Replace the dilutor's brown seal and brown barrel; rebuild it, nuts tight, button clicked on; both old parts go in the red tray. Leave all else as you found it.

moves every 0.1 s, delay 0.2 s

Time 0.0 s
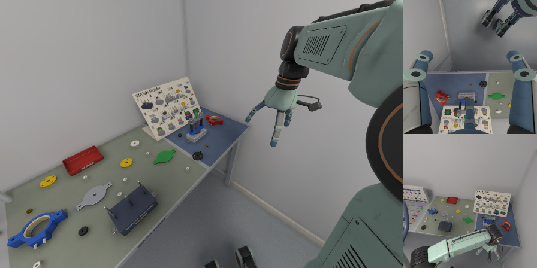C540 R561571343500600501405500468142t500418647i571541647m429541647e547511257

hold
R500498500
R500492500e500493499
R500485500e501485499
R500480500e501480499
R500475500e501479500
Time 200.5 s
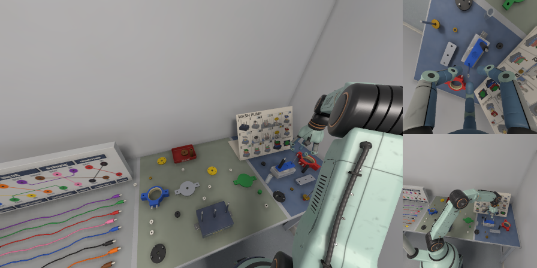C540 R628623364502600500469500595033t500476647i521512647m479512647e577530297

R539530503
R535534502500500500500
R528537502
R521538502501500500500
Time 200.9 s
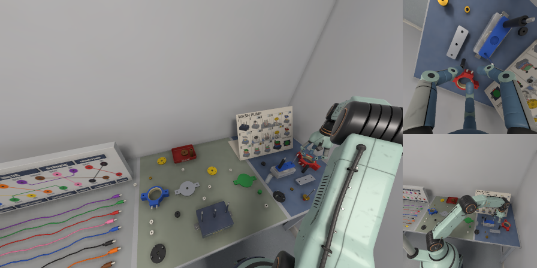C540 R646635366501600500470501595033t500476647i521512647m478512647e590542303

R512531501501500500500
R505522500
R501511500
hold
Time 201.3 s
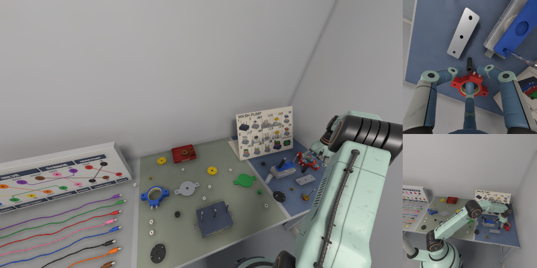C540 R654649366500600500469500595033t500476647i521512647m478512647e598554307

hold
hold
R500508500t500505500i495497500m505498500
R500515500
R500517501t500505500i495497500m505497500
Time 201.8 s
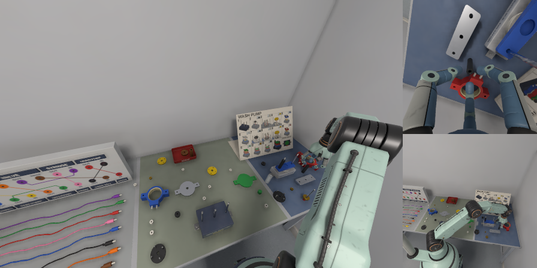C540 R654651366501600500469500595033t500476647i521512647m479512647e599555308

R500514501t500505500i494497500m505497500
R500508500t500505500i495497500m505497500
Rt500505500i494497500m505497500
Rt500505500i494497499m505497500
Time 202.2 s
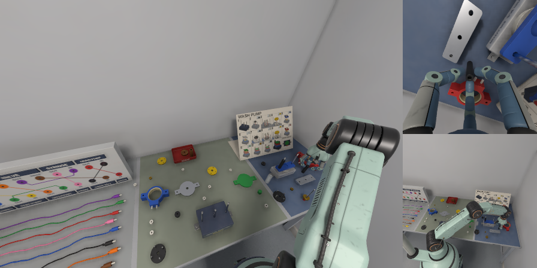C540 R654657366500600500469500595021t500481647i515509647m484509647e600558309

R500500500t500503500i496498499m505497499
Rt500503498i495497497m505497497
Rt500506496i491494494m509495494
Rt500509495i487493492m512493493
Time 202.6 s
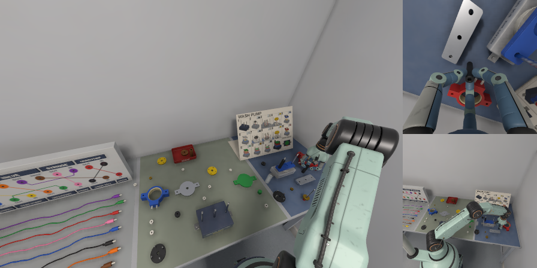C540 R654658366501600500469500595012t500485647i511507648m488507648e600558309

Ri488494493
Rm511494494
hold
R500498500
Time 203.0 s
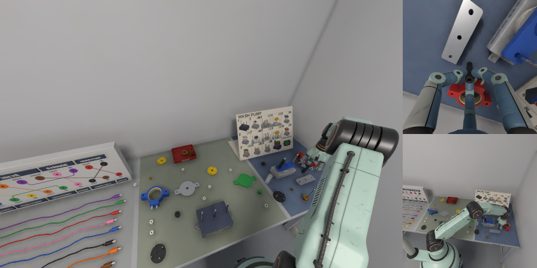C540 R654658366500600500469500595011t500486646i511506647m488507647e600558309

R500487500
R499474500
R495461501
R491453502
R485451503
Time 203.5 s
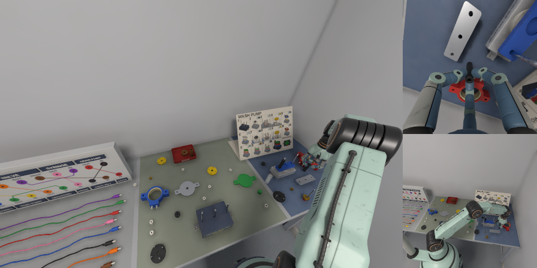C540 R654653366501600500469500595011t500486646i511506647m488507647e599555308

R480453504
R475456504
R472460505
R469468506
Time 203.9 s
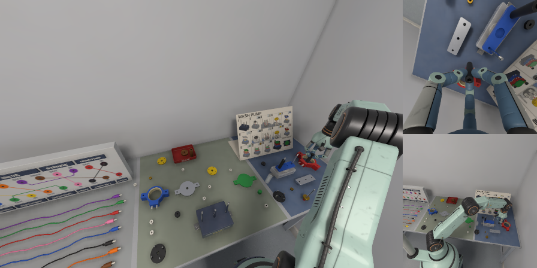C540 R646629368501600501469500595011t500486646i511506647m488507647e590543304

R470478506
R479494504
R490507502
R497508501
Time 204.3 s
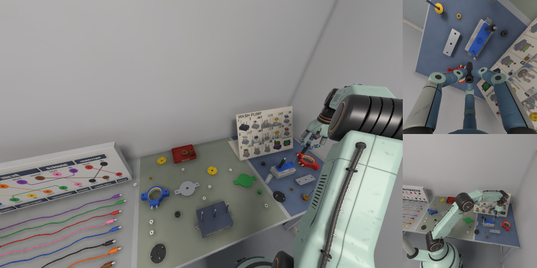C540 R634618370501600500469500595011t500486646i511506647m488507647e583536302

R499504500
hold
hold
hold
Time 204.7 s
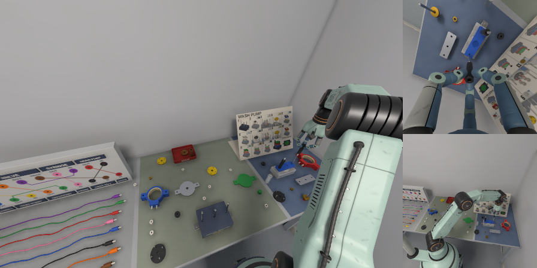C540 R632620370500600500469500595011t500486646i511506647m488507647e582537302

R501501499
R502503499
R501504500
R500505500
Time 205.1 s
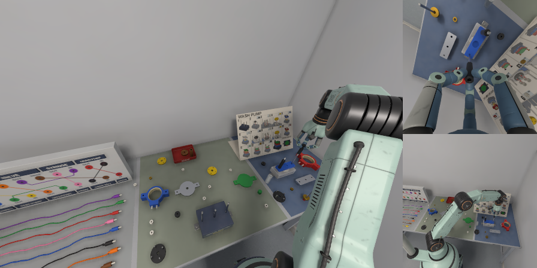C540 R632621370500600500469500595011t500486646i511506647m488507647e583537302

R500506500
R500505500
R500503500
hold
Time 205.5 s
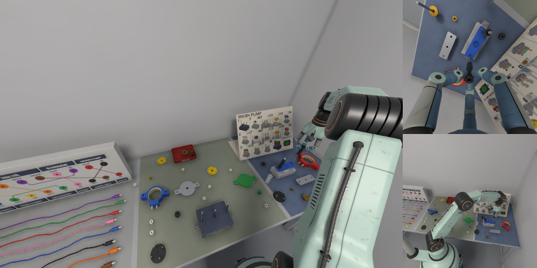C540 R632623370500600500469500595011t500486646i511506647m488507647e583537302

hold
R500513500
R500527500
R499536500i489496495
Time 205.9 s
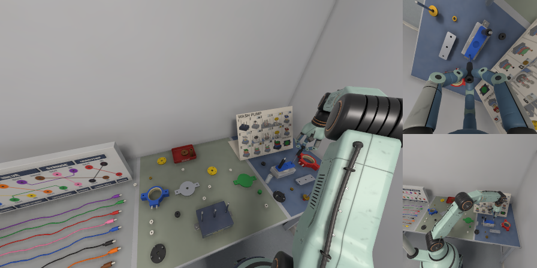C540 R632624370501600500469500595011t500486646i511506647m488507647e583537302

R500537500
R500530499500500499500
R499522499
R499511500
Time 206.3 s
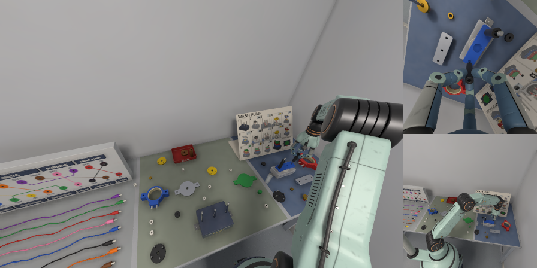C540 R632640370501600500469500595010t500487646i510506647m488507647e585542306

R500504500
hold
hold
Rt500506497i492496496m509494495
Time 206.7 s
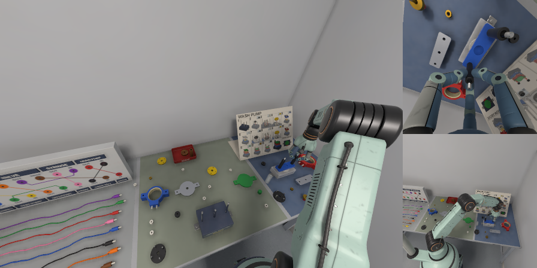C540 R632643370501600500469500595010t500487646i510506647m488507647e585543307

Rt500502499i497499499m503498499
Rt500499500i501501500m499501500
Rt500497500i503502500m497502500
Rt500495500i504503500m496503500
Rt500492500i508505499m494503499
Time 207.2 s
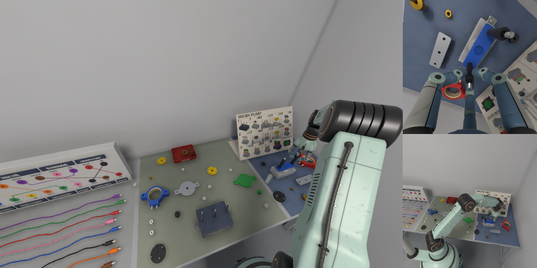C540 R632643370501600500469500595014t500485646i512507647m486508647e585543307

Rt500495501i506503500m496502500
Rt500498500m498501500
hold
hold
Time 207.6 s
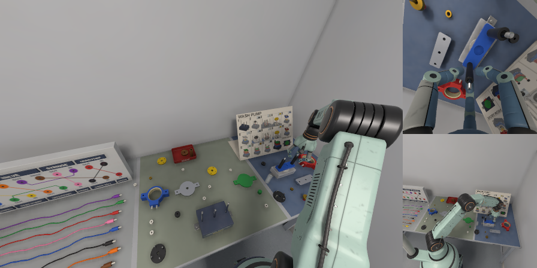C540 R632643370501600500469500595027t500479647i518511647m481511647e585543307

R500487500t500490500i509505500m491505500
R499473500
R496461498t500491500
R491457495
R479463489m499501500
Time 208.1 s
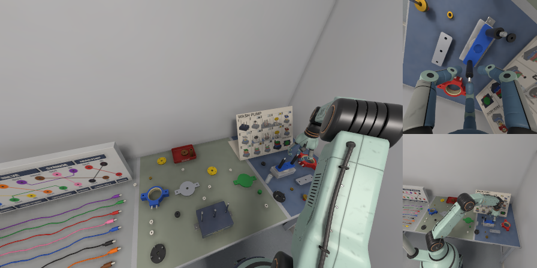C540 R632635370501600500469500595043t500471646i525514647m475514647e583539304

R467473483
R459489479
R456503477500500501500
R457516478
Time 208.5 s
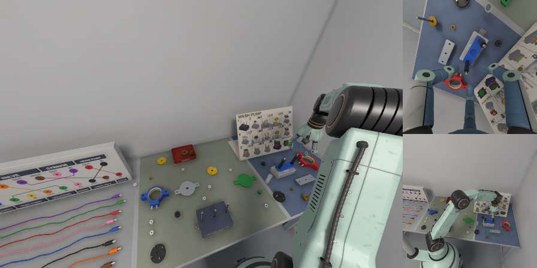C540 R623622365501600500469500595047t500469646i527516647m473516647e576531298

R461524479
R466531482
R470536485
R476541488
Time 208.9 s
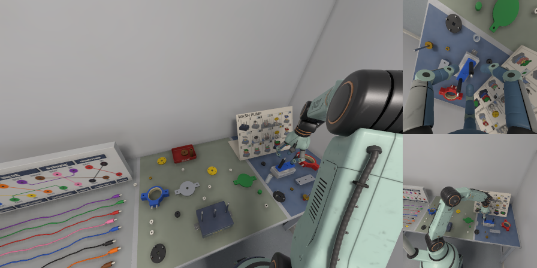C540 R605627356501600501469500595047t500469646i527516647m473516647e567523290

R483541491499500501500
R490534495
R496524498
R499512499
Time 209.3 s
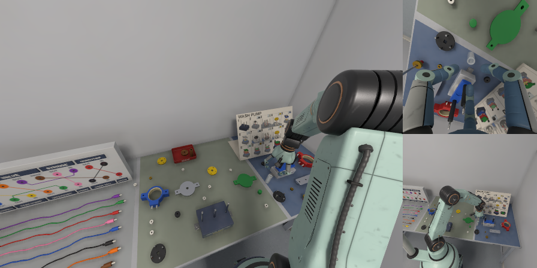C540 R594646350500600500469500595047t500469646i527516647m473516647e565525294

R500503499
hold
R500500500
R500502501t500504500i495497500m505497500
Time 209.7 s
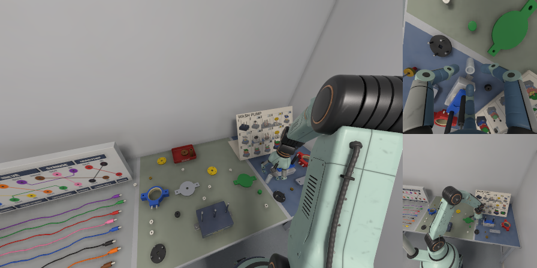C540 R594651350500600500469500595047t500469646i527516647m473516647e566526296

R500510500
R500519500t500504500
R500525500t500504500i495497500m505497500
R500526501t500504500i495497500m505497500
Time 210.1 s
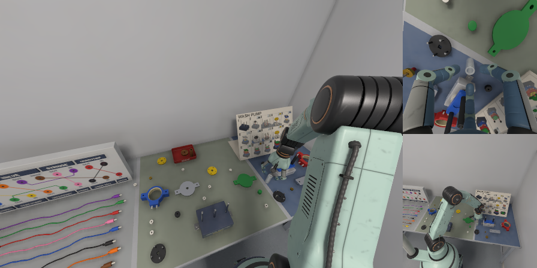C540 R594654350500600500469500595039t500472646i523514647m476514647e567528298

R500523500t500504500
R500519500t500504500i495497500m505497500
R500512500t500504500i495497500m505497500
Rt500504500i495497500m505497500
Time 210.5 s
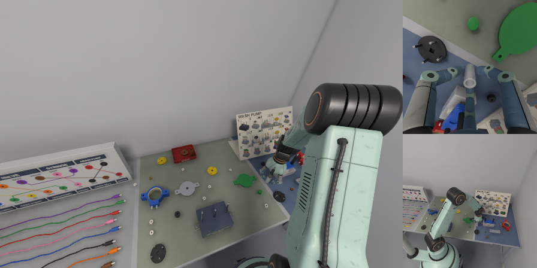C540 R594663350500600500469500595030t500476646i519511647m481511647e568532303

Rt500504501i495497500m505497500
Rt500504501i497499500m503498500
Rt500505500i499500499m501500499
Rt500503498i495497497m506497497
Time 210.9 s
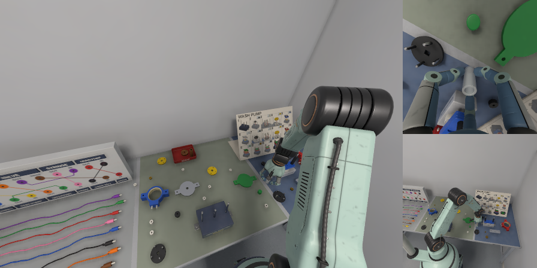C540 R594666350500600500469500595020t500481647i515508647m485508647e569534305

Rt500506496i489494494m511494494
Rt500509494i484491491m516490491
Rt500510495
hold
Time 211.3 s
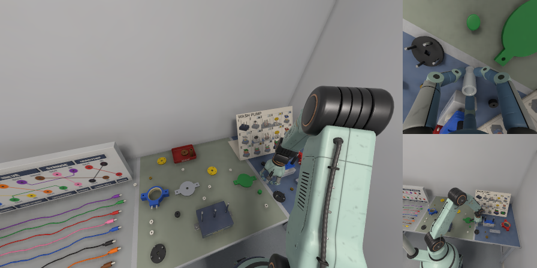C540 R594666350500600500469500595017t500483646i514507647m486508647e569534305

R500498500m516492492
R500487500
R500474500
R502461501
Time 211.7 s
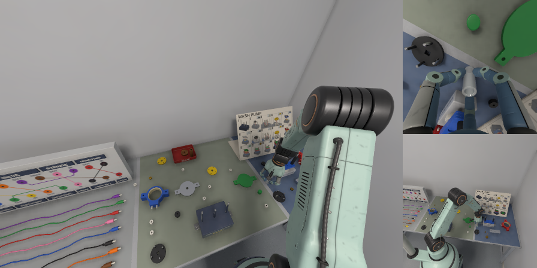C540 R594666350500600500469500595016t500483646i513507646m486507647e569534304

R505454503
R508450505
R512452507
R518454511
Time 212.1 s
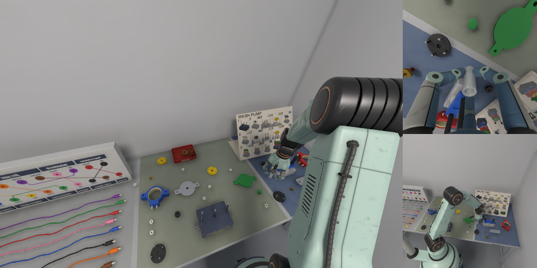C540 R595648351500600500469500595016t500483646i513507646m487507647e565525294

R524458515
R531469519
R537482522i485494492
R539501524
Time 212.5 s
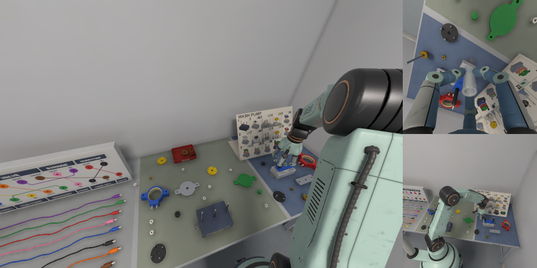C540 R604628356500600500469500595016t500483646i513507646m487507647e567524291

R536518522
R525531516
R514537509
R506536503
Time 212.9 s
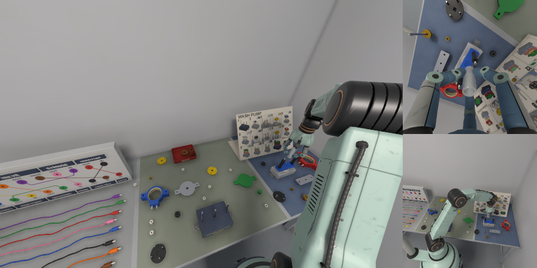C540 R619631365499600499469501595016t500483646i513507646m486507647e577533301

R502532500
R500526500
R499520500
R499512500
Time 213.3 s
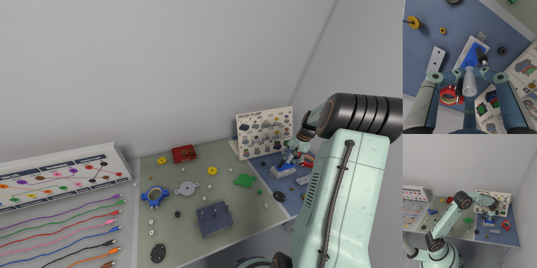C540 R622645367500600499469500595016t500483646i513507646m486507647e580539306

hold
hold
hold
R501501500
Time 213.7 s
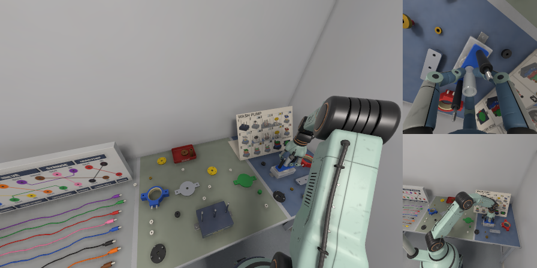C540 R622650367500600500469500595016t500483646i513507646m486507647e581540307

R501502500
R501503500
R501504500i484495493m516492491
R500505500
R500506500
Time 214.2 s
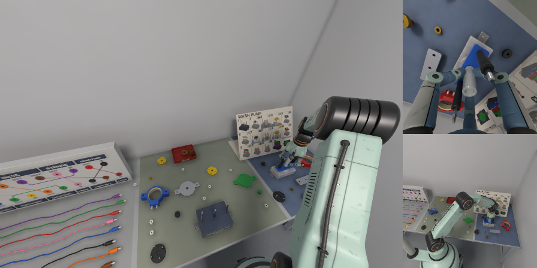C540 R622650367500600500469500595016t500483646i513507646m486507647e581541307

R500504500
R500500500
hold
R500500500
